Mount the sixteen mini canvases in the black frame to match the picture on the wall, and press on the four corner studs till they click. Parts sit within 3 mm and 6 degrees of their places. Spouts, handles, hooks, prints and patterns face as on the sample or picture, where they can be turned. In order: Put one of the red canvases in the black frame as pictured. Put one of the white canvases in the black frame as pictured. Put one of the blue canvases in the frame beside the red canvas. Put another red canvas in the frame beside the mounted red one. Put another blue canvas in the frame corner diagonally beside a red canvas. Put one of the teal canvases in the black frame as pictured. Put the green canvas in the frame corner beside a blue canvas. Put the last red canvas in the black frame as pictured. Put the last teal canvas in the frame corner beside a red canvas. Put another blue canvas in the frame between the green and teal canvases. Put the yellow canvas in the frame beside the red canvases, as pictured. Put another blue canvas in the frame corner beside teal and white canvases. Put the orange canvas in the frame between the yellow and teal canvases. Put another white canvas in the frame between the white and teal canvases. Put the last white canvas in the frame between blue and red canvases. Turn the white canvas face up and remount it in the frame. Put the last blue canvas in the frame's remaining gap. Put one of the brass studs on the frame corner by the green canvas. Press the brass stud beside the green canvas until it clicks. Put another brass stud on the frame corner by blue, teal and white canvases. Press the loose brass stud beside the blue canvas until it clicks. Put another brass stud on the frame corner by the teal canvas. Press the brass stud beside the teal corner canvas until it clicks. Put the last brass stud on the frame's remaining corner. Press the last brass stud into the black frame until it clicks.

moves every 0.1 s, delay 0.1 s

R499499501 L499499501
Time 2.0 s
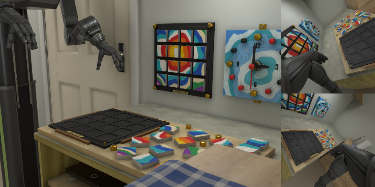C512 R409510483500600500593500464081t513490603i518589604m503590605r489590602l476588586e316473514 L466538562500600500407500536081t513510603i518411604m503410605r489410602l476412586e415506640

Le506499502
Le515498506
Le521497508
R500499502
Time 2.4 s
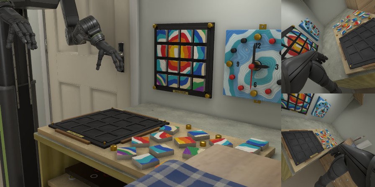C512 R409510483500600500593500464081t513490603i518589604m503590605r489590602l476588586e316473514 L466538561500600500407500536081t513510603i518411604m503410605r489410602l476412586e418505641

hold
hold
hold
hold
B500499501
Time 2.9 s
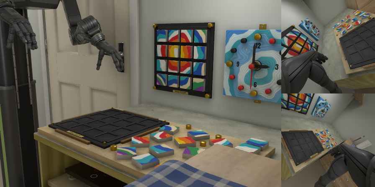C512 R409510483500600500593500464081t513490603i518589604m503590605r489590602l476588586e316473514 L466538561500600500407500536081t513510603i518411604m503410605r489410602l476412586e420505642

L500500502 B499495503
B497489507
B496482511
B495476515
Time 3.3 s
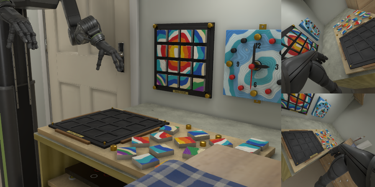C512 R410510482500600500594500465081t513490603i518589604m503590605r489590602l476588586e316473509 L466538561500600500406500535081t513510603i518411604m503410605r489410602l476412586e417505639

B494471518
B493466521
B492460524
B491456527
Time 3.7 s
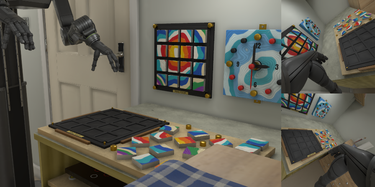C512 R410510472500600500596500471081t513490603i518589604m503590605r489590602l476588586e315473493 L461538555500600500404500529081t513510603i518411604m503410605r489410602l476412586e408505630

L499499500 B491452530
B491449532
B490445534
B489443535
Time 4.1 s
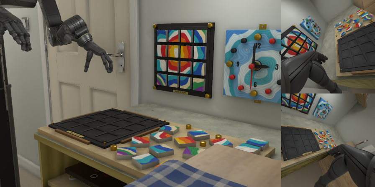C512 R412510458500600500598500480081t513490603i518589604m503590605r489590602l476588586e316473470 L455538545500600500402500520081t513510603i518411604m503410605r489410602l476412586e395505614

B489442536
B489441537
B489440537
B489441537
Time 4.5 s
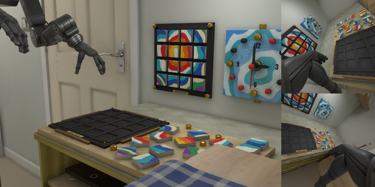C512 R416510442500600500600500491081t513490603i518589604m503590605r489590602l476588586e319473442 L450538533500600500400500509081t513510603i518411604m503410605r489410602l476412586e382505595

B489442536
B489443535
B490445534
B490449532
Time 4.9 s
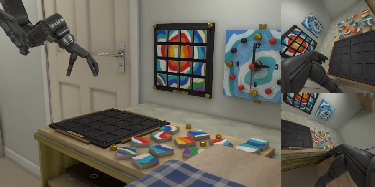C512 R422510426500600500600500502081t513490603i518589604m503590605r489590602l476588586e326473417 L445538521500600500400500498081t513510603i518411604m503410605r489410602l476412586e371505575

B491452530
B491456528
B492461525
B493466521
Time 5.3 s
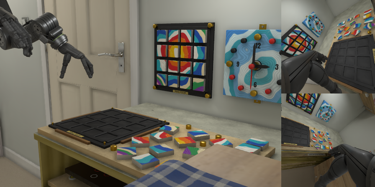C512 R428510415500600500599500511081t513490603i518589604m503590605r489590602l476588586e333473397 L443538510500600500401500489081t513510603i518411604m503410605r489410602l476412586e364505559

B494471518
B495477514
B497483511
B498489507
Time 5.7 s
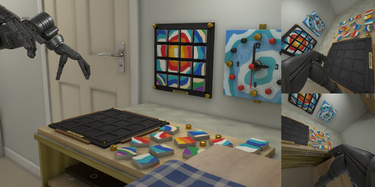C512 R432510408500600500599500516081t513490603i518589604m503590605r489590602l476588586e337473387 L442538504500600500401500484081t513510603i518411604m503410605r489410602l476412586e361505550

B499495504
B500495505
B502487514
B504476526
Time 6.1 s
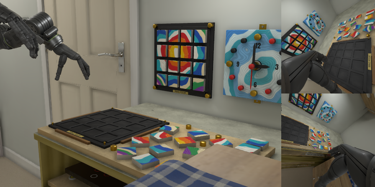C512 R433510407500600500598500518081t513490603i518589604m503590605r489590602l476588586e339473385 L442538504500600500402500482081t513510603i518411604m503410605r489410602l476412586e361505549

B506467537
B508459545
B509453551
B510449556
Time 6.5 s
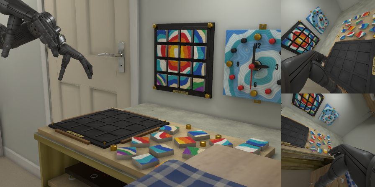C512 R450510406500600500596500530081t513490603i518589604m503590605r489590602l476588586e362473371 L446538503500600500404500470081t513510603i518411604m503410605r489410602l476412586e361505535

B510449557
B510450556
B509454552
B508460545
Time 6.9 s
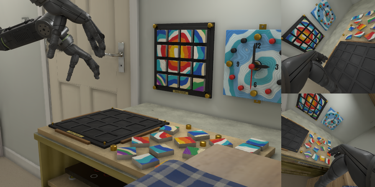C512 R473510408500600500589500546081t513490603i518589604m503590605r489590602l476588586e392473358 L453538503500600500411500454081t513510603i518411604m503410605r489410602l476412586e363505520

B506467536
B504476526
B502487515
hold
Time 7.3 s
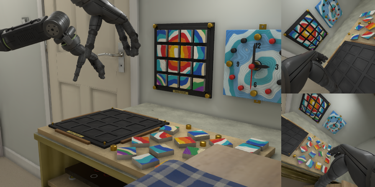C512 R487510411500600500584500554081t513490603i518589604m503590605r489590602l476588586e408473354 L457538503500600500416500446081t513510603i518411604m503410605r489410602l476412586e364505513

hold
hold
hold
hold
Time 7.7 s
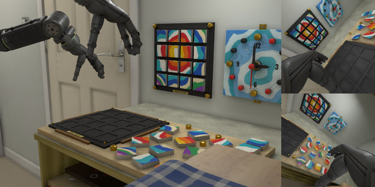C512 R486509412500600500584500555081t513490603i518589604m503590605r489590602l476588586e407473354 L456538504500600500416500446081t513510603i518411604m503410605r489410602l476412586e364505513

hold
R499498500
Re501504499 Le500506498
R497498502e502507499 Le500511491
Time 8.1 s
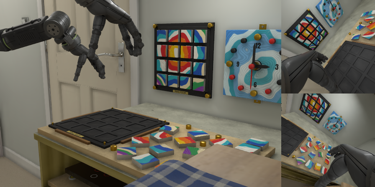C512 R487510411500600500584500554081t513490603i518589604m503590605r489590602l476588586e408473354 L457538503500600500416500446081t513510603i518411604m503410605r489410602l476412586e365505513

R498500501e502508499 L498500501e500512487
hold
L499499500
R498499500
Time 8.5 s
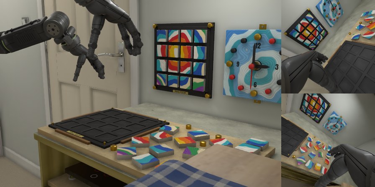C512 R487510411500600500584500554081t513490603i518589604m503590605r489590602l476588586e408475354 L457538504500600500416500446081t513510603i518411604m503410605r489410602l476412586e364508510

hold
hold
hold
hold
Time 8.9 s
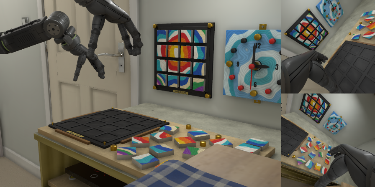C512 R486510411500600500584500555081t513490603i518589604m503590605r489590602l476588586e408475354 L457538504500600500416500446081t513510603i518411604m503410605r489410602l476412586e364508510

L494494509501500498500e494503501
L488488519502500496500e486505505
L480479533504500494500e476507512
L474472544506500492500
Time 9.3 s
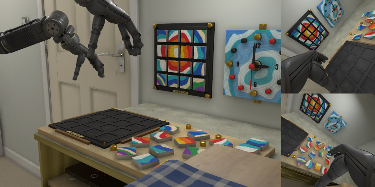C512 R487510411500600500584500554081t513490603i518589604m503590605r489590602l476588586e408475354 L455536507502600501416502446081t513510603i518411604m503410605r489410602l476412586e360510511

L470467550507500490500
L468465554507500489500
L468464555507500489500
L467464555507500489500
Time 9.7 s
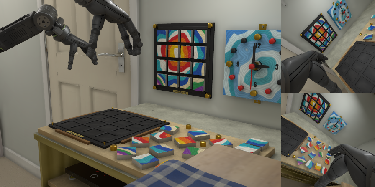C512 R486510411500600500584500554081t513490603i518589604m503590605r489590602l476588586e408475354 L446526523513599508417515446081t513510603i518411604m503410605r489410602l476412586e349511520

L467464555507500489500
L467464555508500489500e462492538
L467464555508500489500e461489538
L468464555508500489500e460485537
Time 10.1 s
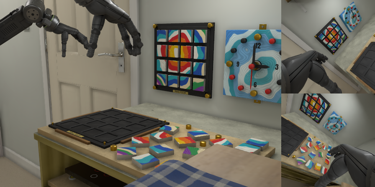C512 R486510411500600500584500554081t513490603i518589604m503590605r489590602l476588586e408475354 L437515540525596515420529448081t513510603i518411604m503410605r489410602l476412586e336509532

L468464555507500489500e459482535
L468464555507500489500e458479533
L468464555507500489500e456476531
L467464554507500489500e455473529
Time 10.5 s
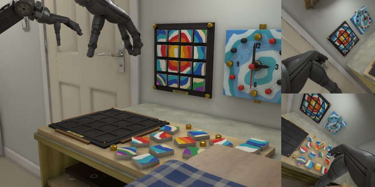C512 R486510411500600500584500555081t513490603i518589604m503590605r489590602l476588586e408475354 L427503558536591522424542451081t513510603i518411604m503410605r489410602l476412586e323503543

L468464554508499489500e455470526
L468465554508499489500e456468522
L468464554508500489500e458467518
L468464555507500489500
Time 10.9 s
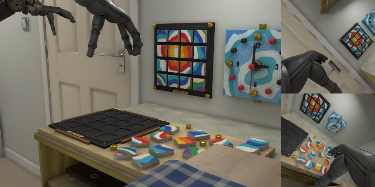C512 R486510411500600500584500555081t513490603i518589604m503590605r489590602l476588586e408475354 L418492576546584529430555454081t513510603i518411604m503410605r489410602l476412586e308493550

L468464555507500489500
R499499500 L469465553507500489500
L473470546507500490500
L479476536506499492500
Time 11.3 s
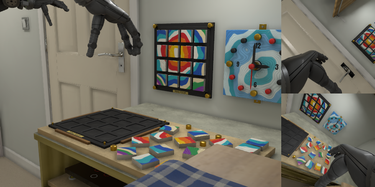C512 R486510411500600500584500554081t513490603i518589604m503590605r489590602l476588586e408475354 L408481593556576535437566459081t513510603i518411604m503410605r489410602l476412586e297483554

L486484523
hold
hold
hold
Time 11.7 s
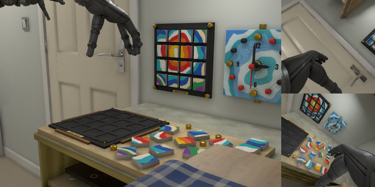C512 R486510411500600500584500554081t513490603i518589604m503590605r489590602l476588586e408475354 L404476601559571538440571462081t513510603i518411604m503410605r489410602l476412586e295481554

L499500500
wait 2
Ri499500500m500494500r500499500
Ri497500500m500472495r500483501l501493503
Ri496500500m501453477r501456489l503469505
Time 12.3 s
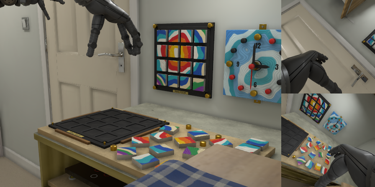C512 R486510411500600500584500554081t513490603i517589604m503585605r489589602l476588586e408475354 L404476601559571539441571461081t513510603i518411604m503410605r489410602l476412586e295481554

Ri496500500m502458464r502448464l506449488
Rm502478467r502466456l505455464
Rm501493482r501488469l504479461
Rm500497493l500498477
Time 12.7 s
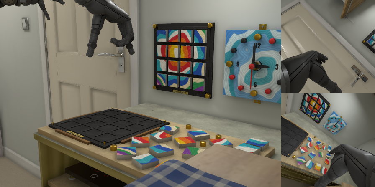C512 R486510411500600500584500554061t513490603i513589604m505538568r491534564l483532565e408475354 L404476601559571539441571461081t513510603i518411604m503410605r489410602l476412586e295481554

Rm500499496r500500498l500501494
Rr500500498l500500498
R499500502m500501498
R500500507501498500500r500500498
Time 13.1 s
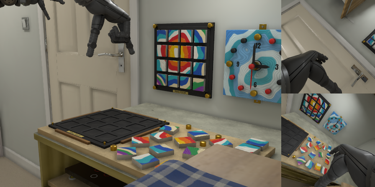C512 R486510411500600500584500554061t513489603i513589604m505536563r491533558l482533551e408475354 L404476601559571539441571461081t513510603i518411604m503410605r489410602l476412586e295481554

R500501515503495501500e508504504
R500502524504492502500e513507508
R500502534506489502500r500501499e519509511
R500501543507486502500e524509514
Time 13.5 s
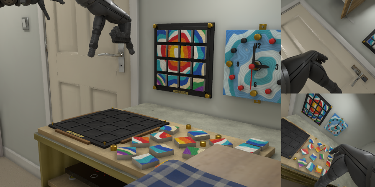C512 R486510417499600503581500559061t513489603i513589604m505537562r491533556l482533550e412477356 L404476601559571539441571461081t513510603i518411604m503410605r489410602l476412586e295481554

R499499551507483502500e530509516
R498496558508480502500e535508519
R497494562508477502500e539505522
R495491564507475502500e543501524
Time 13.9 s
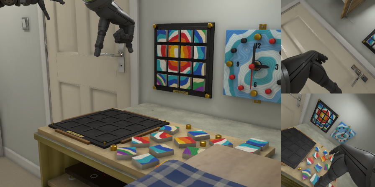C512 R486510433495599509568497573061t513489603i513589604m505537562r492534556l482533550e422479361 L404476601559571539441571461081t513510603i518411604m503410605r489410602l476412586e295481554

R494488563506473501500e545497525
R493485560505472500500e547491526
R493483555504472499500e546485525
R493481549502472498500e545478524
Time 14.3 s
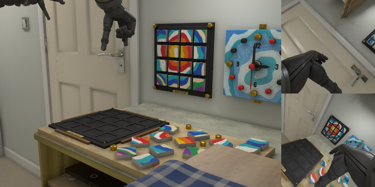C512 R484507453490599513544493589061t513489603i513589604m505537562r492534556l482533550e437477369 L404476601559571539441571461081t513510603i518411604m503410605r489410602l476412586e295481554

R495481541501474497500e543473523
R498480532499476497500e540467520
R502480522498478496500e536463517
R506480513496481496500e531459513
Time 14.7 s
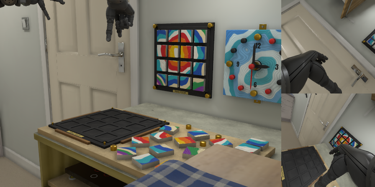C512 R483501467490599510517492598061t513489603i513589604m505537562r492534556l482533550e450468376 L404476601559571539441571461081t513510603i518411604m503410605r489410602l476412586e295481554

R511480504496484496500e526457510
R514480497496487496500e520458506
R517480491496491496500e515459503
R519480486496493496500e510460499
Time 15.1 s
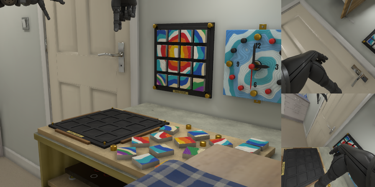C512 R487495468493600504499496600061t513489603i513589604m505537562r492534556l482533550e457455379 L404476601559571539441571461081t513510603i518411604m503410605r489410602l476412586e295481554

R520480482497496496500e507461498
R521480479497498496500e502466494
R520481478e500471494
R518482478499500497500e498475493
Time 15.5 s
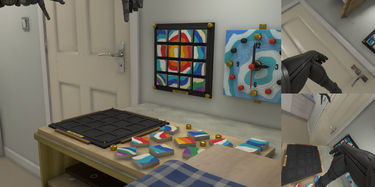C512 R493489463497600500494500600061t513489603i513589604m505537562r492534556l482533550e459443377 L404476601559571539441571461081t513510603i518411604m503410605r489410602l476412586e295481554

R516484480e498479494
R514486482500501498500e498484495
R511489485e498487495
R508491488501501499500e497490496 Le501499501
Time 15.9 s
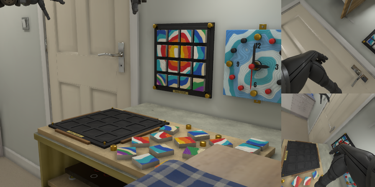C512 R498485458499600499495501600061t513489603i513589604m505537562r492534556l482533550e458438376 L404476601559571539441571461081t513510603i518411604m503410605r489410602l476412586e295481554

R505494491501501499500e498494497
Re499497499
hold
R499499499
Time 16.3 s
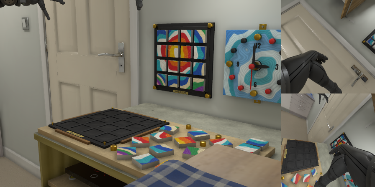C512 R501483454500600500496500600061t513489603i513589604m505537562r492534556l482533550e457436374 L404476601559571539441571461081t513510603i518411604m503410605r489410602l476412586e295481554

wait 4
R498498499
hold
hold
hold
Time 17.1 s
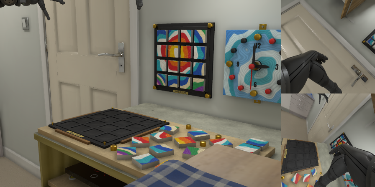C512 R501482454500600500496500600061t513489603i513589604m505537562r492534556l482533550e457436374 L404476601559571539441571461081t513510603i518411604m503410605r489410602l476412586e295481554

hold
R499501500 L499500500
R499504500e501504501 L499504500e500502502
R498509500e501509501 L499509499e500507502
R498514499e500514501 L499514499e500514501
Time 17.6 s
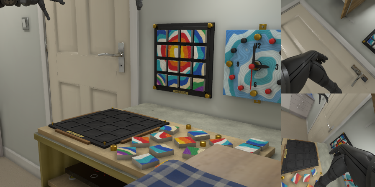C512 R501484454500600500496500600061t513489603i513589604m505537562r492534556l482533550e457437374 L404477601559571539441571461081t513510603i518411604m503410605r489410602l476412586e294481554

R499519499e500520501 L498519499e500520501
R499524499e501525501 L498524500e500525501
R499529499e501529501 L499529500e500529500
R499533500e501530501 L499533500e501532498
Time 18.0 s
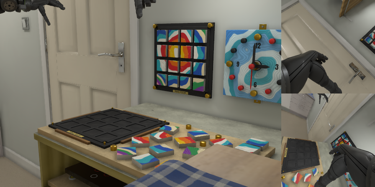C512 R501491454500600500496500600061t513489603i513589604m505537562r492534556l482533550e457444374 L404485601559571539441571461081t513510603i518411604m503410605r489410602l476412586e294489554

R499533500e501530501 L499533499e501532498
R499532500e501530501 L499533499e501531498
R499529499e501529501 L499529499e500529500
R499528499e500529501 L499528500e500528501
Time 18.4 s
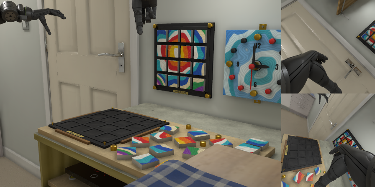C512 R501501454500600500496500600061t513489603i513589604m505537562r492534556l482533550e457453374 L404495601559571539441571461081t513510603i518411604m503410605r489410602l476412586e294498553

R499528499e500529501 L499528500e500528501
R499527499e501528501 L499527500e500528501
R499527500e501528501 L499528499e500528500
R499527500e501528501 L499527499e500528500
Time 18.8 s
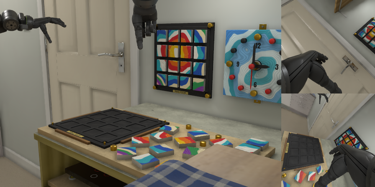C512 R501510454500600500496500600061t513489603i513589604m505537562r492534556l482533550e457462374 L404504601559571539441571461081t513510603i518411604m503410605r489410602l476412586e294507553

R498527500e501528501 L499526499e500528500
R498526499e500527501 L499526500e500527501
R499527499e500528501 L499527500e500528500
R499527499e501527501 L499528500e500528500
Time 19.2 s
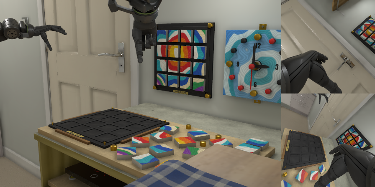C512 R500519454500600500496500600061t513489603i513589604m505537562r492534556l482533550e457471374 L404513601559571539441571461081t513510603i518411604m503410605r489410602l476412586e294516553

R499527500e501528501 L499527499e500528500
R499526500e501527501 L499526499e500527501
R499526500e501527501 L499525499e500527501
R499527499e501528501 L499527500e500527501
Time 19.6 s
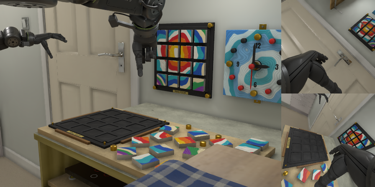C512 R500528454500600500496500600061t513489603i513589604m505537562r492534556l482533550e457480374 L404521601559571539441571461081t513510603i518411604m503410605r489410602l476412586e294525553

R499526499e501528501 L499527500e500527501
R499527499e501528501 L499527500e500528500
R499527500e501527501 L499527500e500528500
R499527500e501527501 L499527499e500528500
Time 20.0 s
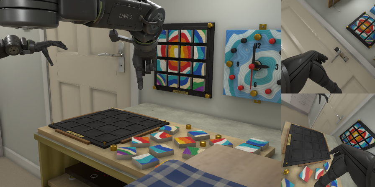C512 R501537454500600500496500600061t513489603i513589604m505537562r492534556l482533550e457488374 L404530601559571539441571461081t513510603i518411604m503410605r489410602l476412586e294533553

R499526500e501528501 L499527499e500528500
R499527500e501528501 L499527499e500528500
R499527499e500528501 L499527500e500527500
R499526499e500527501 L499526500e500526501
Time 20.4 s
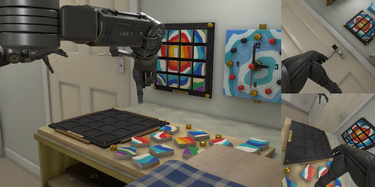C512 R500545454500600500496500600061t513489603i513589604m505537562r492534556l482533550e457497374 L404539601559571539441571461081t513510603i518411604m503410605r489410602l476412586e294542553

R499525499e500526501 L499525500e500526501
R499525500e501526501 L499525500e500527501
R499524500e501527501 L499524499e500527501
R499522500e501526501 L499522499e500525503
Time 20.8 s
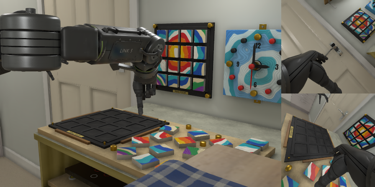C512 R500553454500600500496500600061t513489603i513589604m505537562r492534556l482533550e457505374 L404547601559571539441571461081t513510603i518411604m503410605r489410602l476412586e294551553

R499517500e500522501 L499517499e500521503
R499512499e500516501 L499512500e500514502
R499506499 Le500508501
hold
